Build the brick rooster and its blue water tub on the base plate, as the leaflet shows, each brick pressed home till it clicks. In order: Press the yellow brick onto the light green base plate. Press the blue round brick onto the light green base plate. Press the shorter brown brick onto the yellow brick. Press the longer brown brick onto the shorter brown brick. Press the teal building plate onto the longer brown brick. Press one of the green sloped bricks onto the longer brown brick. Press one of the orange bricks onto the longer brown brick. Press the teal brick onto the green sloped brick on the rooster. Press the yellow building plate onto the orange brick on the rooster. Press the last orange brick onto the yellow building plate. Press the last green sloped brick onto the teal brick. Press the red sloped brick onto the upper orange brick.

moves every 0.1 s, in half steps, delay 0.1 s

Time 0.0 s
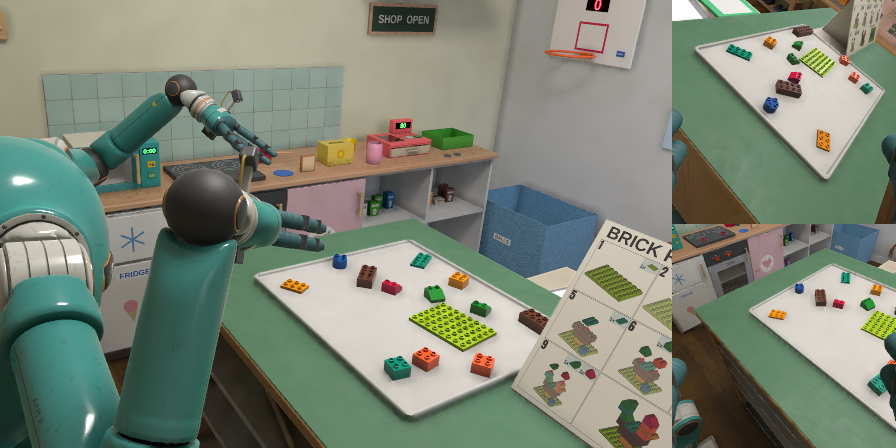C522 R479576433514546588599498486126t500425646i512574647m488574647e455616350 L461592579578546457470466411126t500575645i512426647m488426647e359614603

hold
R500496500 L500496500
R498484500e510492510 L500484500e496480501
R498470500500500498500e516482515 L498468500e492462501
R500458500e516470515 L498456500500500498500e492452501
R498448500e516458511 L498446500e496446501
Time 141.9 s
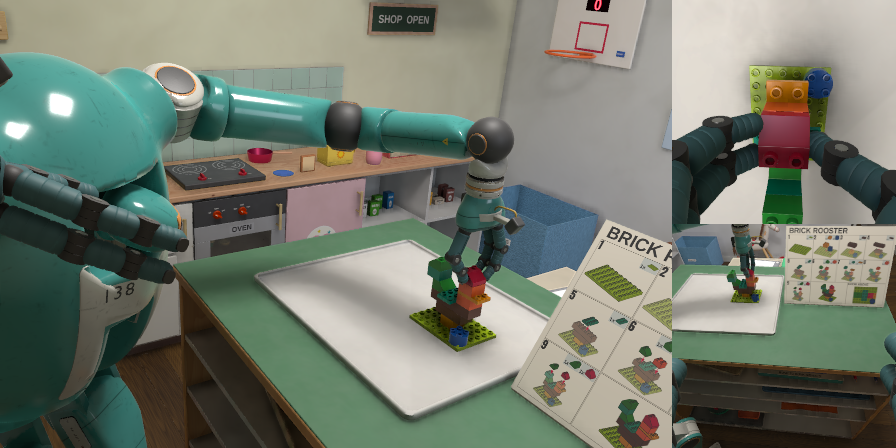C522 R460542355570546555563498422126t500425646i512574647m488574647e393586315 L564614487504600505415506448025t500522644i512479646m488480646e507565533

L495518504507500495500
L495512504504500497500
L497508505499500502500
L500504504497500505500t500475489i500523491m500525490
L500500504
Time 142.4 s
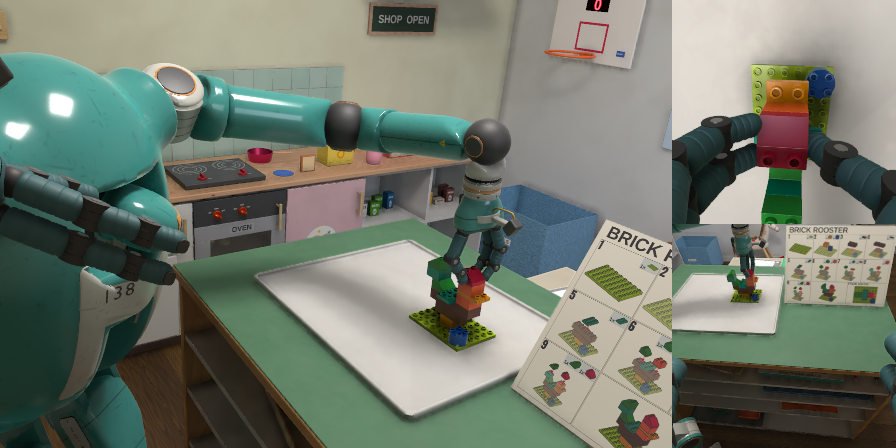C522 R460543356570546555563498422126t500425646i512574647m488574647e393586315 L564614487505600507415508448025t500521644i512478646m488479646e507565534

L501500503499500502500
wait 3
Lt500480492i500517494m500518494
L500498500t500493498i500506498m500506498
Lt500501500i500499500m500499500
L500496500t500502500i500498500m500498500
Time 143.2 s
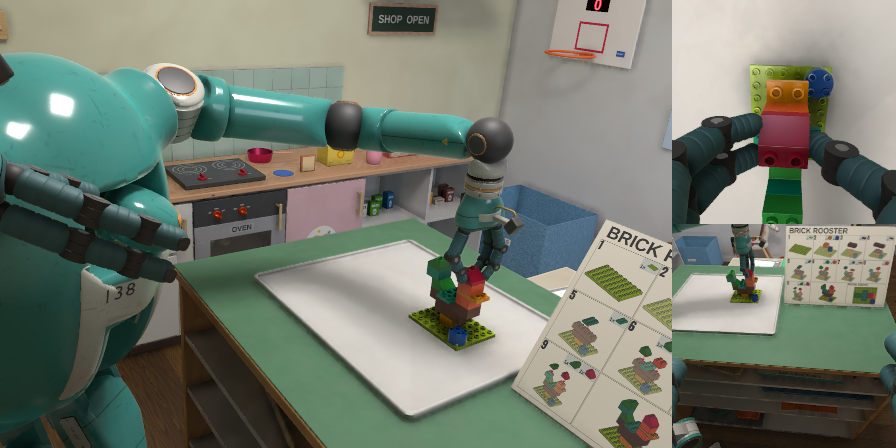C522 R460542356570546555563498422126t500425646i512574647m488574647e393586315 L564613487504600505415506448027t500522645i512478646m488479647e507564534

L500486500t500503500i500497500m500497500
L499472502t500503500i500496500m500496500
L495458502t500512500i500488500m500487499
L486448506499500502500t500520501i500480501m500480500
L463442515498500504500t500526501i500475501m500474500e491460531
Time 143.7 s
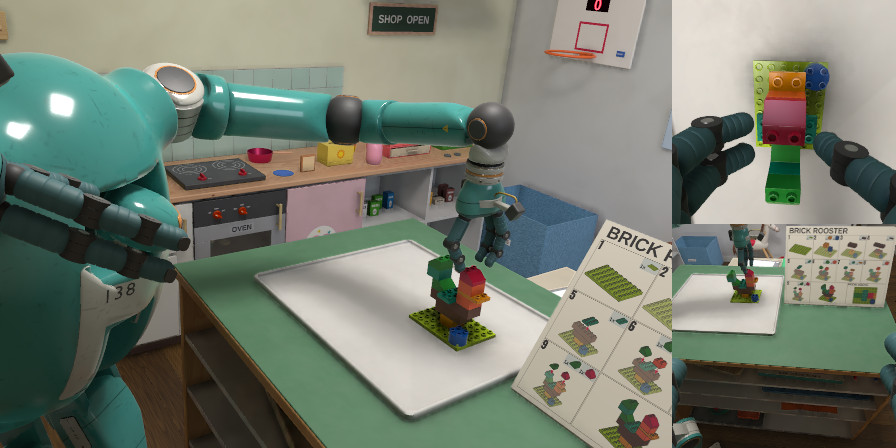C522 R460542356570546555563498422126t500425646i512574647m488574647e393586315 L563606487504600505415506448044t500531645i512470646m488470647e507562534

L443440523497500505500t500520500i500480500m500480500e479446550
L437452526497500505500e472454553
L440464525497500505500
L449480521497500505500t500502500m500498500
L460484516
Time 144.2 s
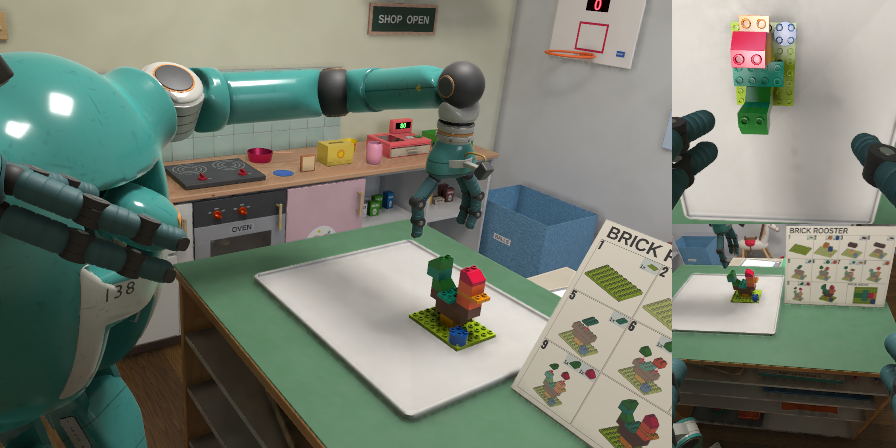C522 R460542356570546555563498423126t500425646i512574647m488574647e393586315 L548593493500600503414502448090t500554645i512447647m488447647e501551546

L472492510500500504500
L483496507
L492498503
hold
hold
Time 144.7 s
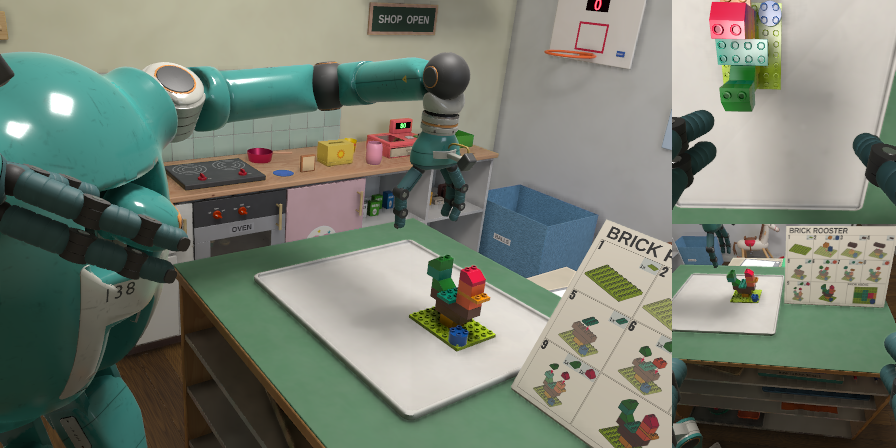C522 R460542356570546555563498422126t500425646i512574647m488574647e393586315 L543592495498600503414500448092t500555645i512446647m488446647e498549551

hold
hold
hold
hold
hold
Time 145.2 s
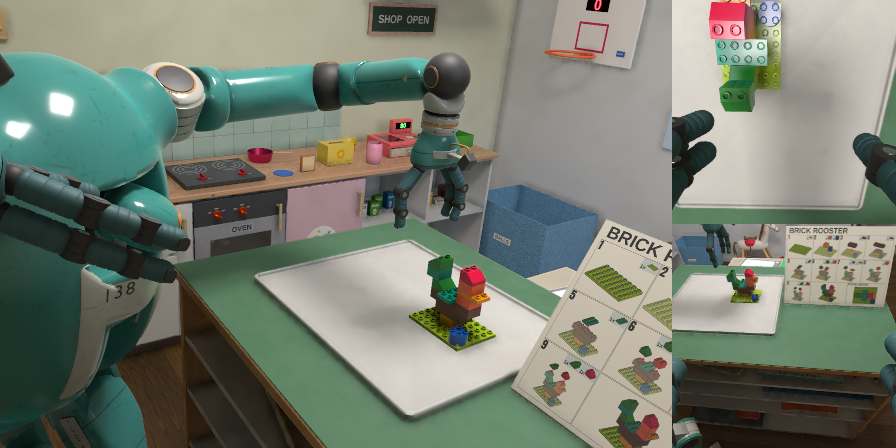C522 R460542356570546555563498422126t500425646i512574647m488574647e393586315 L543592495498600503414500448092t500555645i512446647m488446647e498549551

hold
hold
hold
hold
hold
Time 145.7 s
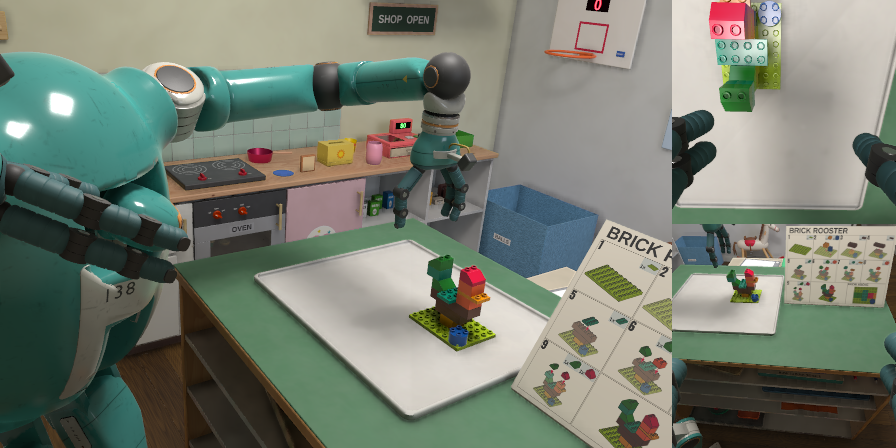C522 R460542356570546555563498422126t500425646i512574647m488574647e393586315 L543592495498600503414500448092t500555645i512446647m488446647e498549551

done
